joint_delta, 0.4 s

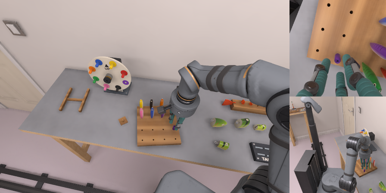R joints 22 -90 18 107 -18 65 47, 328 253 81, 0 0 -100, -8 100 0, 29. Torso joints 722. Base. Camera 3 210 668, 51 33 -79, 55 -84 0

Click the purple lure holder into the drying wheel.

R510489524518515449517493 B500500500
